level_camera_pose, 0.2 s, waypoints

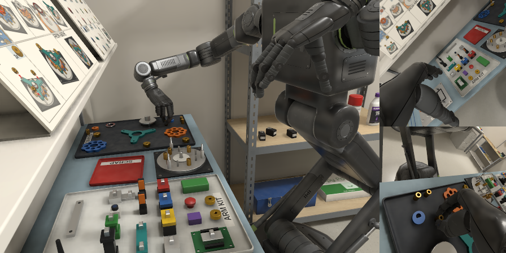R -119 427 1129, 0 100 0, 73 0 -68, 5, tips 15 37 124, 24 57 126, 6 57 125, -10 40 60, -21 40 55. L 172 133 489, 1 100 0, 100 -1 -3, 96, tips 15 12 123, 21 -106 124, 4 -106 125, -13 -107 122, -28 -104 102. Base. Camera 1185, -2 38 93, 100 4 0
R470607532500600500573500432005t500500500i500500500m500500500r500500500l500500500 L543533372501600500600499497096t500500500i500500500m500500500r500500500l500500500 B500500500

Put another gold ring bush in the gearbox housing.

R470603532500600500573500432000t500509497i499494498m500495498r500500498l500500498
